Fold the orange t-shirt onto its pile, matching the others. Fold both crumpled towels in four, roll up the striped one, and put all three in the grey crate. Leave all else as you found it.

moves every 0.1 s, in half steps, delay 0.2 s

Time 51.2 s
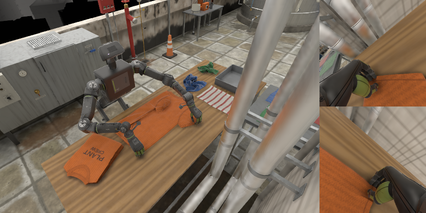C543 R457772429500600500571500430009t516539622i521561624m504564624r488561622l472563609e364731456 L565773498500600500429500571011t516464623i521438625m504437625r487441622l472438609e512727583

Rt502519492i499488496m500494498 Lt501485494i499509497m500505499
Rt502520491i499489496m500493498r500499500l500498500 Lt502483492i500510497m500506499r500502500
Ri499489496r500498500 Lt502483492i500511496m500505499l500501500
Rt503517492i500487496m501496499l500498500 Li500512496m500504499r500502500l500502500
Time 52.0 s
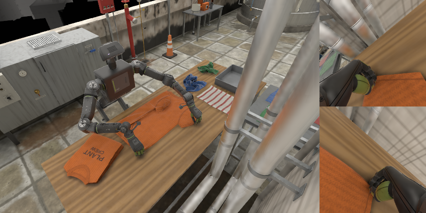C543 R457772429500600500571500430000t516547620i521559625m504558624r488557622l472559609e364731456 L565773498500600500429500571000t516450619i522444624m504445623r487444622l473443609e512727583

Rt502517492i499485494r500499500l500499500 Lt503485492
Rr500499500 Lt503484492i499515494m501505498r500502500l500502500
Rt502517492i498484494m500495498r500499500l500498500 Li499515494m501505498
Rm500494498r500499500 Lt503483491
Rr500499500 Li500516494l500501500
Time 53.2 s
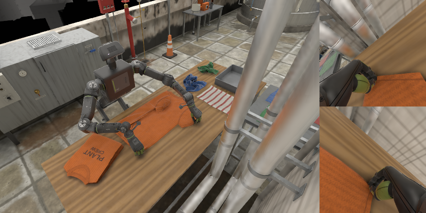C543 R457772429500600500571500430000t516549620i522558625m504557624r488553622l473555609e364731456 L565773498500600500429500571000t515450620i522445625m504446624r487449622l472447609e512727582

R496478504 L496464504
R496478504t503518491l500499500 L496464507
R496480504 L494466508e507482507
R494480506m501493497r500499500 L490468510
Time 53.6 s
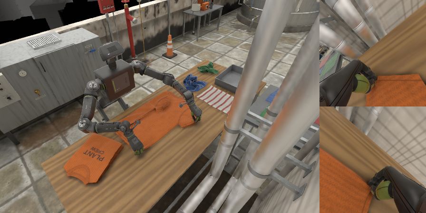C543 R457769429500600500571500430000t516550620i521558626m504556624r488552622l473555609e363730455 L565768498500600500429500571000t515450620i520444625m504447624r487450622l472448609e513725583

R494482506t503518490i499481492 L490470510
R496488504 L493476510
R497492503 L494484506
Rm500493497l500499500
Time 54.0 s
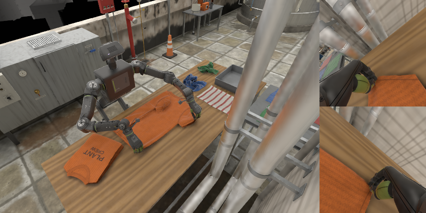C543 R456765430500600500571500430000t517550621i523558626m504556625r488551622l473554609e363728455 L563761500500600500429500571000t515450620i520444625m504447624r487450622l472448609e515721587

hold
hold
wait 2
R497494503 L496486504
R496488504 L492474508
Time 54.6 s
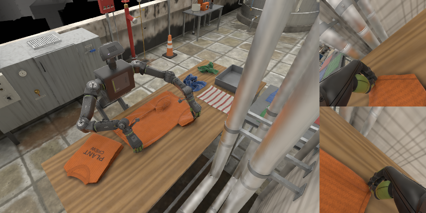C543 R456765430500600500571500430000t518550621i524558626m504554624r488551622l473553609e362728455 L563760500500600500429500571000t515450620i520444625m504447624r487450622l472448609e515721587

R494482503 L489460511
R493480504 L487454516
R493480507 L483450517
R493480507 L480452520
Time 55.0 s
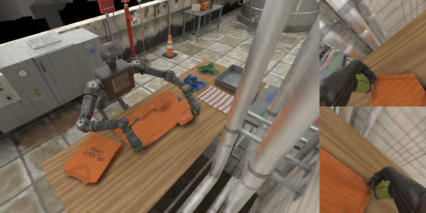C543 R455762431500600500571500430000t518550621i524558626m504554624r488551622l473553609e362727455 L561753502500600500429500571000t515450620i520444625m504447624r487450622l472448609e516719589

R493482507 L479454521
R493482507 L480456523
R493484507 L477458525
R492484508 L473460527
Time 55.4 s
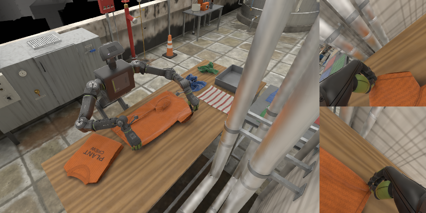C543 R454759432500600500571500430000t518550621i524558626m504554624r488551622l473553609e361726454 L558745505500600500429500571000t515450620i520444625m504447624r487450622l472448609e517717593

R490484510 L472462528
R490484510 L470464530e506484525
R490486510 L469466531
R492488511 L470470533
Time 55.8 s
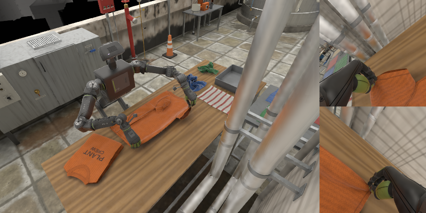C543 R452756434500600500571500430000t518550621i524558626m504554624r488551622l473553609e359725454 L552735512500600500429500571000t515450620i520444625m504447624r487450622l472448609e518713600

R490486510 L469472531
R490488510 L467474533
R489488511 L465476535
R489488511 L465478535
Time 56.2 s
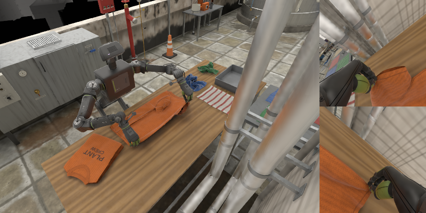C543 R450753436500600500571500430000t518550621i524558626m504554624r488551622l473553609e358724454 L545729518500600500429500571000t515450620i520444625m504447624r487450622l472448609e519712606

R490490510 L472484528
R493494507 L480490523
L489496511
R499498501 L496498504
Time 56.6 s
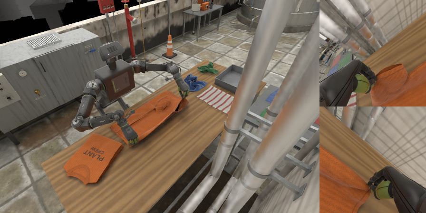C543 R448751438500600500571500430000t518550621i524558626m504554624r488551622l473553609e356723454 L538726525500600500429500571000t515450620i520444625m504447624r487450622l472448609e519711611

hold
L499496501
hold
hold
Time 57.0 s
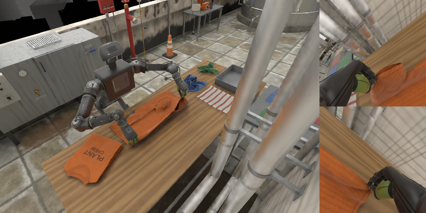C543 R448751438500600500571500430000t518550621i524558626m504554624r488551622l473553609e356723454 L537726526500600500429500571000t515450620i520444625m504447624r487450622l472448609e519711612

hold
B498500500
B488500500
B472500500
B458500500
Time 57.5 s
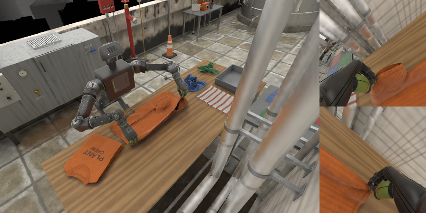C543 R448752438500600500571500430000t518550621i524558626m504554624r488551622l473553609e356723454 L537726526500600500429500571000t515450620i520444625m504447624r487450622l472448609e519711612

B452500499
B456500499
B467500500
B484500500
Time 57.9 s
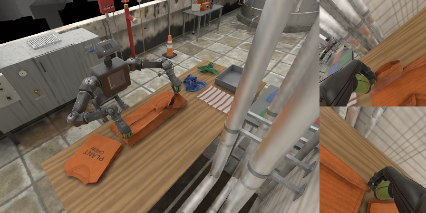C543 R432750454501600499571499430000t518550621i524558626m504554624r488551622l473553609e341723469 L521724542500600499429501571000t515450620i520444625m504447624r487450622l472448609e504711627

hold
hold
hold
hold
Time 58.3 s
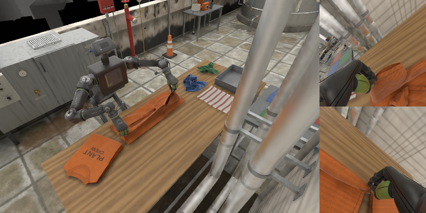C543 R430751455500600500571500429000t518550621i524558626m504554624r488551622l473553609e339724472 L520726543500600500429500571000t515450620i520444625m504447624r487450622l472448609e501711629

hold
hold
hold
hold
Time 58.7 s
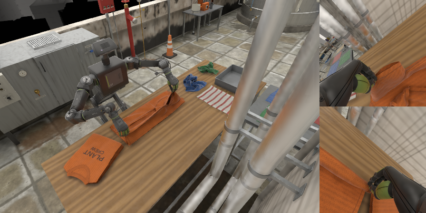C543 R430751456500600500571500430000t518550621i524558626m504554624r488551622l473553609e338723471 L520725543500600500429500571000t515450620i520444625m504447624r487450622l472448609e502711629

hold
hold
hold
L496498504
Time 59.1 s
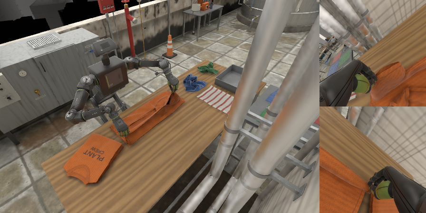C543 R430751455500600500571500430000t518550621i524558626m504554624r488551622l473553609e339723471 L520725543500600500429500571000t515450620i520444625m504447624r487450622l472448609e502711629

R499500501 L490502510
R497504503 L484506518
R496508504 L475514528
R496508504 L468520535
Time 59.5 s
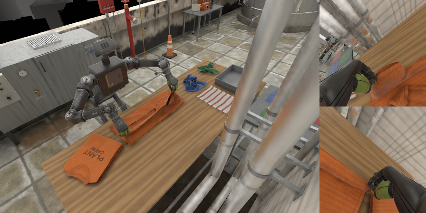C543 R430752455500600500571500430000t518550621i524558626m504554624r488551622l473553609e338724471 L518726545500600500429500571000t515450620i520444625m504447624r487450622l472448609e501712631

R496510507 L463524537
R496510507 L465526535
R494512506 L466528534
R493512507 L466530534
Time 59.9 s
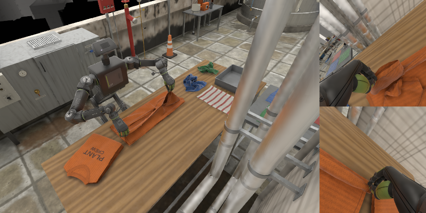C543 R429754456500600500571500429000t518550621i524558626m504554624r488551622l473553609e337725472 L511732552500600500429500571000t515450620i520444625m504447624r487450622l472448609e500714640

R490512510 L468530533
R490510510 L469532531
R490512510 L470536530
R490512510 L472540528
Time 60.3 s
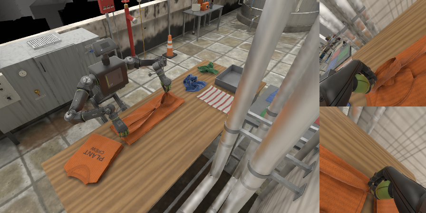C543 R428757458500600500571500430000t518550621i524558626m504554624r488551622l473553609e336726472 L505738558500600500429500571000t515450620i520444625m504447624r487450622l472448609e499716646

R489514509 L475540525
R490514507 L477542523
R492516508 L479546521
R493516507 L480546520
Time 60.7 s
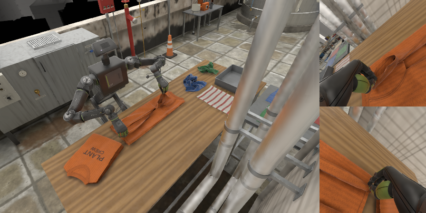C543 R426761460500600500571500430000t518550621i524558626m504554624r488551622l473553609e333727473 L499748565500600500429500571000t515450620i520444625m504447624r487450622l472448609e495717656

R494512506 L486536514
R496508504 L490526510
R496504501 L494514506
hold
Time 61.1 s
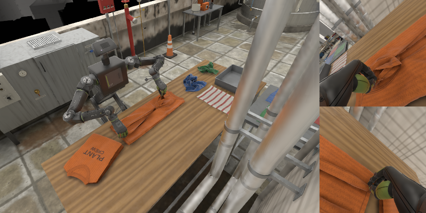C543 R425764461500600500571500430000t518550621i524558626m504554624r488551622l473553609e332728474 L496757568500600500429500571000t515450620i520444625m504447624r487450622l472448609e493718660

R499498501
hold
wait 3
R499500501 L499502501
R497504503 L497508503
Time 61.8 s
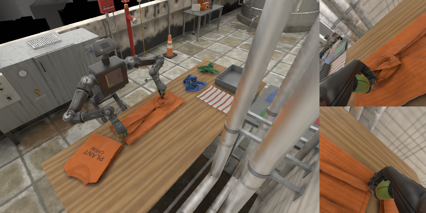C543 R425764461500600500571500430000t518550621i524558626m504554624r488551622l473553609e331728474 L495758568500600500429500571000t515450620i520444625m504447624r487450622l472448609e493719660

R497508503 L494516506
R497510503 L493520507
R497510503 L494520506
R497510506 L493520504
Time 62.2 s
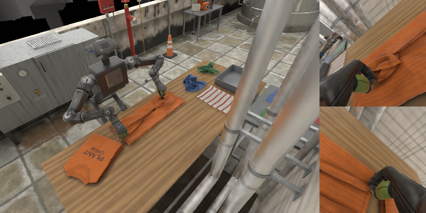C543 R425766461500600500571500430000t518550621i524558626m504554624r488551622l473553609e331729474 L495761569500600500429500571000t515450620i520444625m504447624r487450622l472448609e492719661

R499508504 L494516506
R497506503 L496510504
R499502501
L499500501
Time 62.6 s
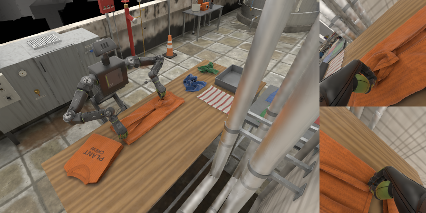C543 R425768462500600500571500430000t518550621i524558626m504554624r488551622l473553609e331730474 L494765569500600500429500571000t515450620i520444625m504447624r487450622l472448609e492720662

hold
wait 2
Rt501514492i496485494m500497498r500502500l499502500 Lt503486492i500514494m501504498r500498500l500498500
Rt499497499i497497497m500506500r500509501l498510501 Lt502504500i501501498m500494500r500493500l499492501
Rt498477504i498511500m500512501r500520501l499519501 Lt500524504i500490500m500485501r500481501l499481501
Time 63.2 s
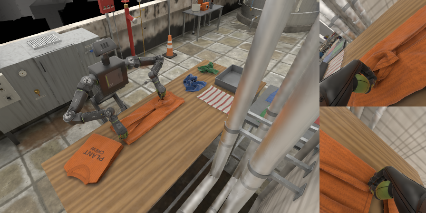C543 R425768462500600500571500430000t517550621i524558626m504554624r488552622l472553609e331730474 L494765569500600500429500571000t515450620i520444625m504446624r487450622l472448609e491720662

Rt498470505i498515500m500518502r500516500l501516500 Lt500529504i500485500r500479500l500482500
Rt499474503i499516501m500514501r500508499l501510499 Lt500524503i500484501m500486501
Rt499487500i499508500r500507499l501507499 Lr500492499l501492499
Rt500496500 Lm500495500
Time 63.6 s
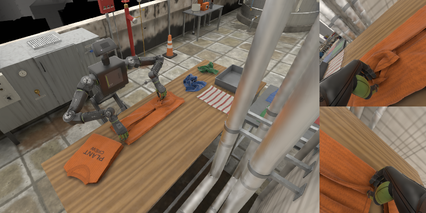C543 R425768462500600500571500430033t515523625i521572626m504571625r488570622l472572610e331730474 L494765569500600500429500571031t515476624i521430625m504431625r487429622l472428610e491720662

hold
hold
hold
hold
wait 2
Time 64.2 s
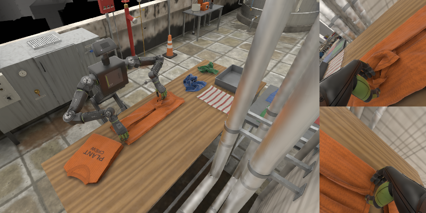C543 R425768462500600500571500430040t515519625i521575626m504574625r488575621l472576609e331730474 L494765569500600500429500571040t515481624i521426625m504426625r487425622l472423609e491720662

R496484504 L494484506
R493470507 L490468510
R489452509 L489452511
R486440511 L489442509e504474499
R483434511e496470493 L494438503e507478493
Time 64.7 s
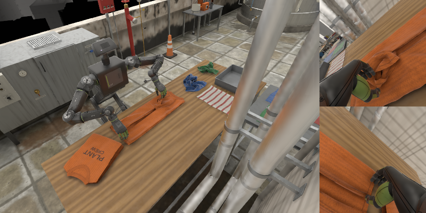C543 R423763463500600500571500429040t515519625i521575626m504574625r488575621l472576609e330728474 L493759571500600500429500571040t515481624i521426625m504426625r487425622l472423609e491718664

R479436510 L500442500
R473434507 L503446497
R472436509 L506450494
R475448506 L506460494
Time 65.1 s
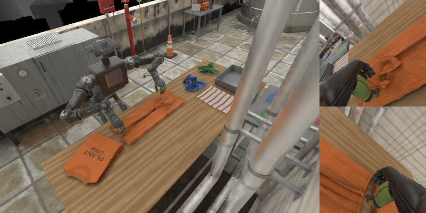C543 R419749465500600500571500430040t515519625i521575626m504574625r488575621l472576609e328722473 L492747571500600500429500571040t515481624i521426625m504426625r487425622l472423609e493714662

R480462503 L506472494
R489478500
R496492501
L499498501
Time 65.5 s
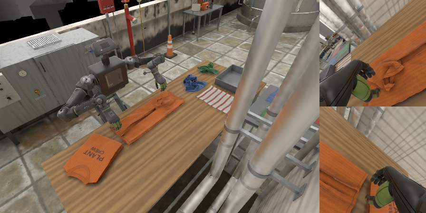C543 R415741466500600500571500429040t515519625i521575626m504574625r488575621l472576609e326718472 L494741570500600500429500571040t515481624i521426625m504426625r487425622l472423609e494713659

hold
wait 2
B500502500
B499510500
B497521500
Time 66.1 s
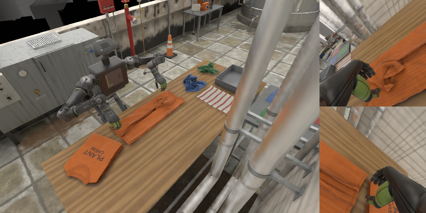C543 R415741466500600500571500430040t515519625i521575626m504574625r488575621l472576609e326718473 L494741570500600500429500571040t515481624i521426625m504426625r487425622l472423609e494713659

B495532501
B494542501
B494550501
B493556501
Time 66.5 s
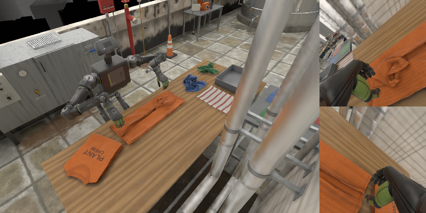C543 R421741474500600500571500430040t515519625i521575626m504574625r488575621l472576609e331718479 L500741578500600500429500571040t515481624i521426625m504426625r487425622l472423609e499713666

B492559501
B492562501
B492562501
B492560501
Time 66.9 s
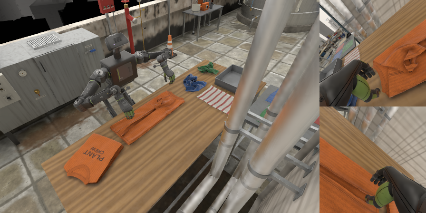C543 R439741497500600500571500430040t515519625i521575626m504574625r488575621l472576609e350718503 L518741601500600500429500570040t515481624i521426625m504426625r487425622l472423609e518713691

B492557501
B493552501
B495544501
B496535501
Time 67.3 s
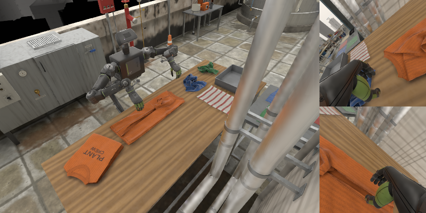C543 R454741516500600500571500430040t515519625i521575626m504574625r488575621l472576609e363718519 L532741620500600500429500570040t515481624i521426625m504426625r487425622l472423609e530713707

B497525501
B498514500
hold
hold
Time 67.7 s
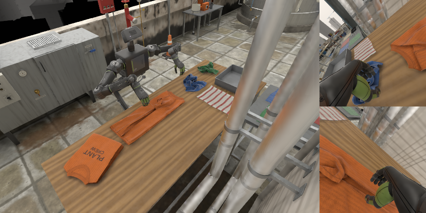C543 R463741527500600499572500430040t515519625i521575626m504574625r488575621l472576609e373718533 L541741632500600500429500570040t515481624i521426625m504426625r487425622l472423609e540713720

hold
hold
hold
hold
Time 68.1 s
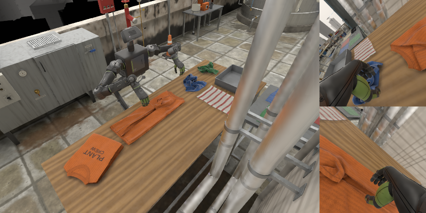C543 R462741526500600500572500430040t515519625i521575626m504574625r488575621l472576609e373718533 L540741631500600500429500570040t515481624i521426625m504426625r487425622l472423609e540713721

hold
hold
R521498510500494500500 L490498493500506500500
R546498522500486500500 L483498483500514500500
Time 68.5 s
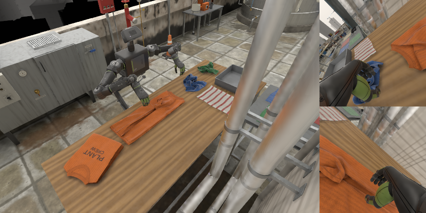C543 R462741527500600500572500430040t515519625i521575626m504574625r488575621l472576609e373718533 L540741632500600500429500570040t515481624i521426625m504426625r487425622l472423609e540713721

R572500533500478500500 L476500473499520499500
R590502540500472500500 L471502467499526499500
R596502543500470500500 L466504466499528499500
R593502543500470500500 L466506466499528501500
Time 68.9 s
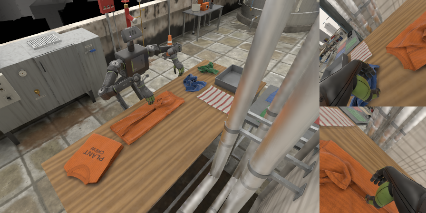C543 R477741533500600500582500442040t515519625i521575626m504574625r488575621l472576609e388721531 L536741626500600500440501580040t515481624i521426625m504426625r487425622l472423609e542715716

R586504542500470500500 L466506469499530501500
R582506540500470500500 L468506470497530500500
R580506539499470499500e569498513 L471508470497528500500
R578508536499470499500 L472512471499528499500
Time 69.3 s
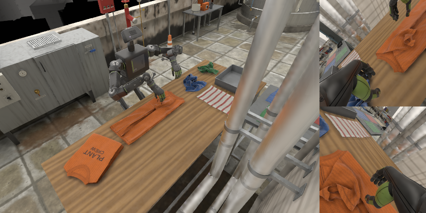C543 R495742541498600500591501460040t515519625i521575626m504574625r488575621l472576609e402722532 L530743619500600499456501590040t515481624i521426625m504426625r487425622l472423609e543717711

R573510535501470499500 L472514471499528499500
R569512533501470499500 L473514473497528500500
R566512530499470499500 L475514474497528500500
R563512530499470499500 L476516476499528499500
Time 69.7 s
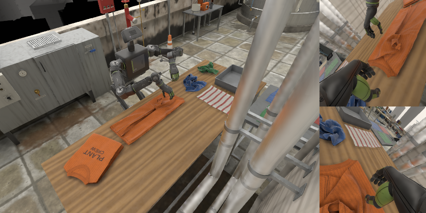C543 R514745550498600500599502485040t515519625i521575626m504574625r488575621l472576609e421722537 L523746612500600498479502598040t515481624i521426625m504426625r487425622l472423609e544721705

R561514530501470499500 L476518476500530500500
R556516529501470499500 L478520477500530500500
R554518526500470500500 L479522479497528500500
R551520526499470499500 L480522477497526500500
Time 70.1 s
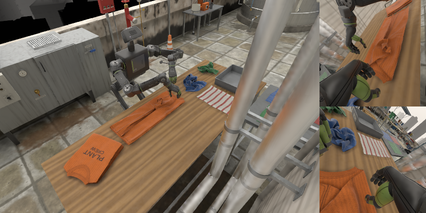C543 R526748555498600500600502505040t515519625i521575626m504574625r488575621l472576609e431722542 L519750607500600497499503600040t515481624i521426625m504426625r487425622l472423609e545723701

R546522524499474499500 L480524480499524499500
R544528522500480500500 L482528481499520499500
R539546520500488500500 L483540483
R535562519 L485552484500504500500
